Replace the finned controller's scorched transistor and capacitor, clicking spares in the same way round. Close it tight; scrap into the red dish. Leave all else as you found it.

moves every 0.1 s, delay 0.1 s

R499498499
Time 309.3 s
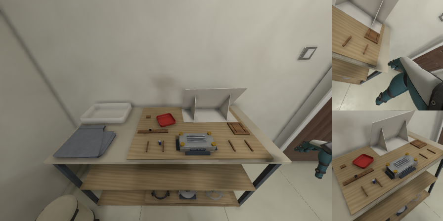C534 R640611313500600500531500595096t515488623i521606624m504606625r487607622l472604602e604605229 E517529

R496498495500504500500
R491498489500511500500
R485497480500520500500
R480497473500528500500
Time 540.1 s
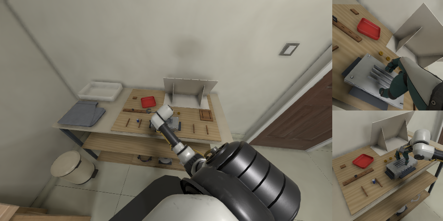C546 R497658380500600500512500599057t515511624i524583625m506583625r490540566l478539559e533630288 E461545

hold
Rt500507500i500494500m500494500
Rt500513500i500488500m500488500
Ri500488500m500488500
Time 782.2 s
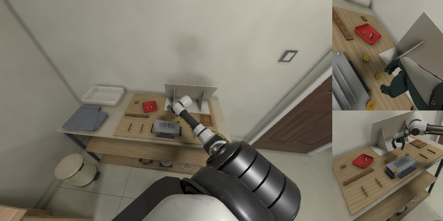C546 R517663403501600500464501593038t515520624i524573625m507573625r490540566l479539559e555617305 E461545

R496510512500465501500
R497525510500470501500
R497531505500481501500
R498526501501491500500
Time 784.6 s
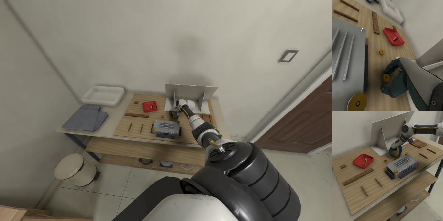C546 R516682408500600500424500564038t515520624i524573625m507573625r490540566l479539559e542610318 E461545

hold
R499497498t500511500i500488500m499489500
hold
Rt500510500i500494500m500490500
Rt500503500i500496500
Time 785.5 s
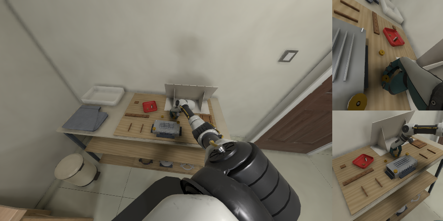C546 R516682408500600500424500564016t515531624i524562625m506562625r490540564l479539558e542610318 E461545

Rt502522492i498487495m500488495r500500497
Ri498487496l501501498
Rt502521493r500500497l500500498
Rm500490496l500500498
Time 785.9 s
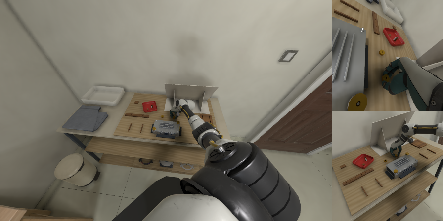C546 R515682408500600500424500564015t515531624i525561625m506562625r490540561l479540555e542610318 E461545

Rt502519493i497490496r500501497l500500498
R500496498t501516495i498491497m500492497r500501497l500501498
R500484498t501515495i498492497m499493497l500501498
R500470498r500501498
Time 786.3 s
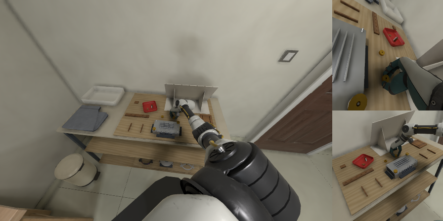C546 R515682408499600500424500564016t515531624i524561625m506562625r490541558l478540553e543610318 E461545

R501454496500497500500t501514496i498492498l500501499
R501448490500491500500t501515495r500501499l500501499
R503460474500474500500t502518494i498490497m500491497r500502499
R504480457500456500500t502521493i498488496m500490496
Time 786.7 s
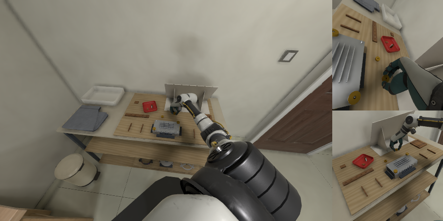C546 R516665406500600500418500558016t515531624i524561626m505562625r490542556l478541551e552609316 E461545

R505494448499446500500t502522492i498487495m500489495
R504497446499443501500t502523492
R504498445499442501500t502522492
R504498446499443501500i497489496m500490496
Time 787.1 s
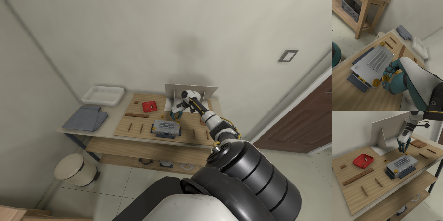C546 R517663386500600500401500489015t515531624i524560625m505561625r490543556l478542551e561605315 E461545

R503498451499448500500t502521493
R503499457499455500500t502520493i498490496m500491496
R503501469499468500500
R502504479499479500500t502519494i498490497
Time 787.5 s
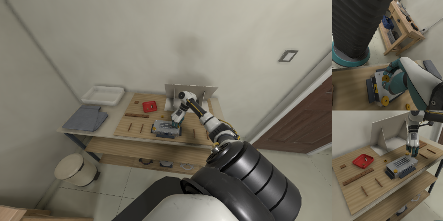C546 R519662368500600501428501430015t515531624i524561625m505561625r490543556l478542551e561607314 E461545

R500503489499489500500
hold
hold
Rt502518494i498490497m500492497
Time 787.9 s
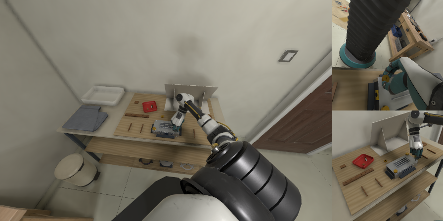C546 R519664364500600500439500421015t515531624i524561626m505561625r490543556l478542551e559609312 E461545

Rt501517495i499491497
Rt501516495
Rm501492497
Rt501515495i498492497m501493497
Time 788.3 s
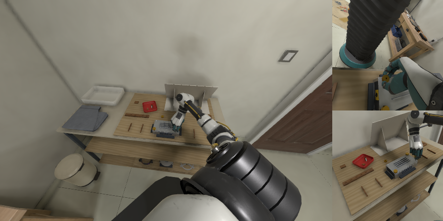C546 R519664364500600500439500421015t515531624i524561626m505562625r490543556l478542551e559609312 E461545

Rm500493497
hold
Rt502517495m500492497
Rt502519494i498490497m500491496
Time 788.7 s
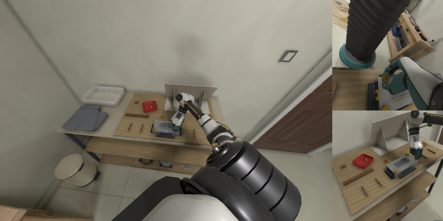C546 R519664364500600500439500421016t515531624i524561625m506562625r490543556l478542551e558609312 E461545

Rt502520493m500490496
hold
hold
Rt502518494m499491496
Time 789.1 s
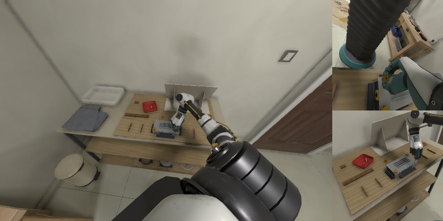C546 R519664364500600500439500421015t515531624i524561626m506562625r490543556l478542551e558609312 E461545

hold
R500499499
Rt502517494
hold
hold
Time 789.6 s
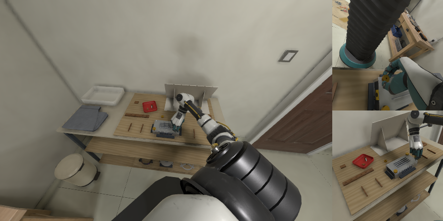C546 R519664364500600500439500421015t515531624i524561626m505562625r490543556l478542551e558609312 E461545

R498502499t502518494
R498506499
R498508499t502519494i498489496m500490496
R499506499
R499503499
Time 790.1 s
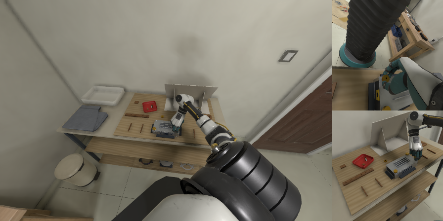C546 R519666365500600500439500421015t515531624i524561626m505562625r490543556l478542551e557610312 E461545

Rm501491496
R500499499
hold
Rt502518494i498491497
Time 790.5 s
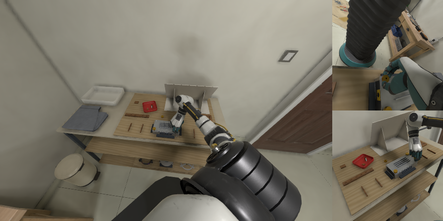C546 R519668364500600500439500421015t515531624i524560625m507561625r490543556l478542551e556611312 E461545

R500499499
R500501499
R499502499m499492496
R499501499t503518494
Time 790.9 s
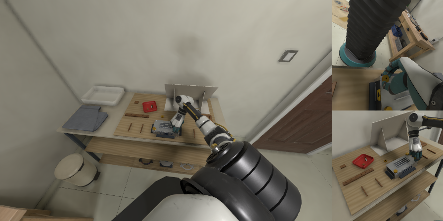C546 R519668364500600500439500421015t515531624i524561625m507561625r490543556l478542551e556611312 E461545

R499499499500501500500
R499499499500503500500t503519494m500491497
R500499499500516500500t502514496i498493498m500494498
R500500500501536500500
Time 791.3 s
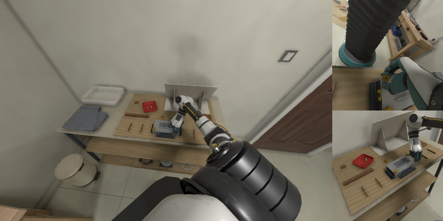C546 R519669365500600500437500422015t515531624i524561625m506561625r490543556l478542551e556611312 E461545

R500499499500551500500t502516495i498492497m500493497
R500499499500556501500t502517495i498490497m500492497
R500500499500554501500t502519494i498489496m500491496
R500499499500547500500
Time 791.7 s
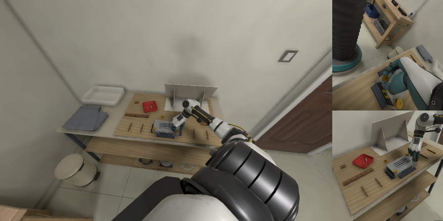C546 R519669365500600500405500470015t515531624i524561625m506562625r490543556l478542551e575604306 E461545

R499499499500542500500
R499500499500539500500t502518494
R499500499501537501500
R499499499501536501500
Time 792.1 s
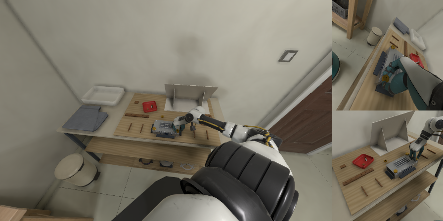C546 R519669365500600499404501529015t515531624i525561625m506562625r490543556l478542551e588596299 E461545

R499499499501536500500
R499499499500539500500
R499499499500543500500
R499499500500547499500
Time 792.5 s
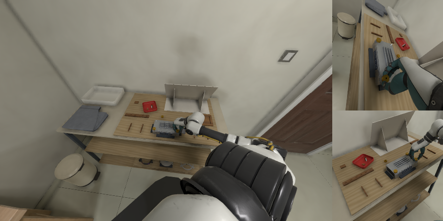C546 R519669365499600500430500572015t515531624i525561625m506562625r490543556l478542551e588603289 E461545

R499499500500553499500
R499499500500557499500
R499499500500559499500
R499499500500559499500
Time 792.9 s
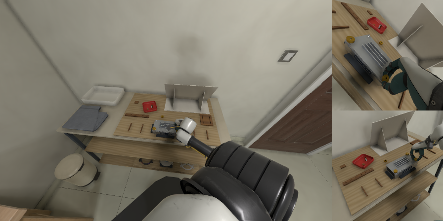C546 R519669365499600500494500600015t515531624i525561625m506562625r490543556l478542551e571622276 E461545

R499499500500559499500
R499499500499559499500
R500499500499559499500t503518494i497490497
R500499500499551499500
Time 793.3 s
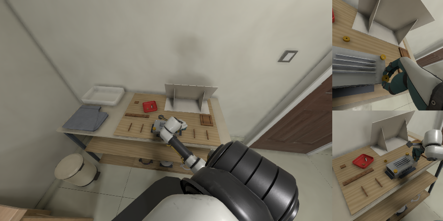C546 R519669365499600500568501573015t515531624i525561625m506562625r490543556l478542551e544632277 E461545

R499499499499530499500
R499499499499511499500
R500499499
hold
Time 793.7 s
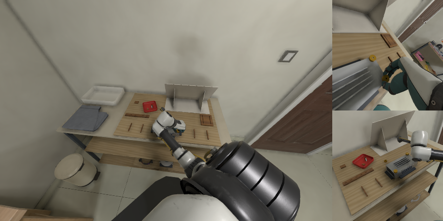C546 R519669365500600500594500534015t515531624i524561626m506561625r490543556l478542551e532632284 E461545

Rt503516495i498492497m500493497
R499499499500498500500t501507498i499497499m500497499
R499499499500495500500t500499500i500501500m500501500
R499499499500478500500t500497500i500502500m500503500
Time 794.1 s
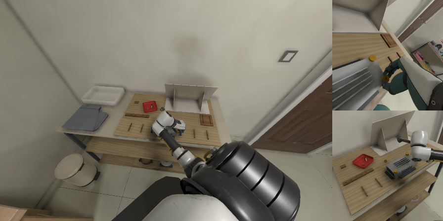C546 R519669365500600500594500535016t516530624i524561626m506562625r490543556l478542551e532632284 E461545

R499499499500458500500t499495500i500504500m500504500
R500499499500445500500t499493500i500509500m500507500r500498504l500499503
R500498498501442501500t500496500i500507500
R500498499501441501500t500499500i500504500m500503500r500498507l501498506
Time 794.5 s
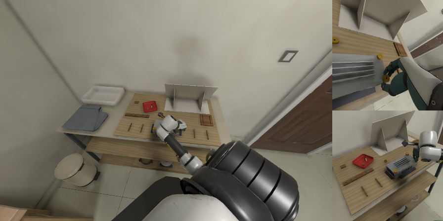C546 R519669365500600499567500574027t515525624i524567626m506567625r490543557l478541552e543632277 E461545

R499498499501441501500
R499498499500440500500i500499500l500500503
R499498499500441500500r500500502l500500502
R499498500500446501500r500500502
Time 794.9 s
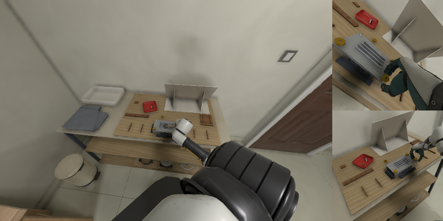C545 R519669365500600500492500600031t515524624i524570626m506570625r490541563l479539557e570622276 E461545

R499498500500452502500
R499498500500456501500r500500501l500500501
R499498501500460501500
R499498501500463500500
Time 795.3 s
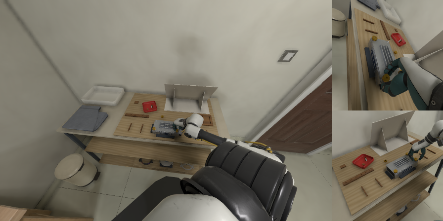C546 R519669364500600500430500571031t515524624i524570626m506570625r490541565l478539559e588603288 E461545

R499498501500464500500
R500498501500463500500
R499498501499462501500
R499497501499461501500
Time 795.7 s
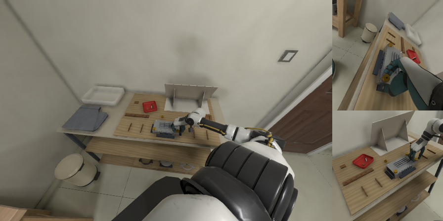C546 R519669364501600501404500528031t515524624i524570626m506570625r490541566l478539559e588596298 E461545

R498497500499456500500
R498498500500450500500
R498498499500446500500
R498498499499443500500
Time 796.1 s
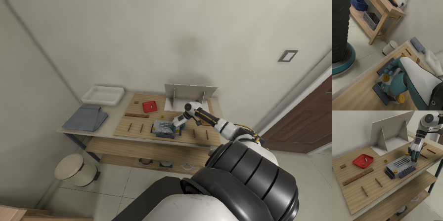C546 R519669365499600501408500460031t515524624i524570626m506570625r490541566l478539559e569607307 E461545

R498497499499456499500
R498497499499476499500
hold
hold
